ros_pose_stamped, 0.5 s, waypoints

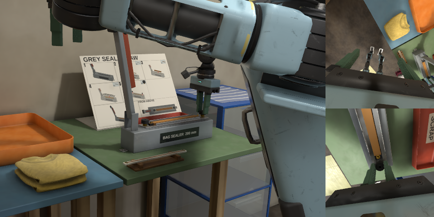R 211 -590 100, 2 2 -100, 71 -70 0, 23. L 496 21 380, 0 0 -100, 0 -100 0, 110. Base. Camera 177 868 441, 12 -97 -23, -99 -13 4
right_pose: {position: {x: 0.2115, y: -0.5905, z: 0.1000}, orientation: {x: -0.922, y: -0.386, z: -0.013, w: 0.006}}
right_gripper: {position: 0.0233}
left_pose: {position: {x: 0.4962, y: 0.0208, z: 0.3795}, orientation: {x: 1.000, y: 0.000, z: 0.000, w: 0.000}}
left_gripper: {position: 0.1100}
base: {forward: 0.0000, left: 0.0000, turn_left: 0.000}

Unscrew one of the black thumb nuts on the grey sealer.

right_pose: {position: {x: 0.2080, y: -0.5931, z: 0.1011}, orientation: {x: -0.561, y: -0.828, z: -0.006, w: -0.008}}
right_gripper: {position: 0.0163}
left_pose: {position: {x: 0.4955, y: 0.0202, z: 0.3797}, orientation: {x: 1.000, y: 0.000, z: 0.000, w: 0.000}}
base: {forward: -0.0005, left: 0.0000, turn_left: 0.000}
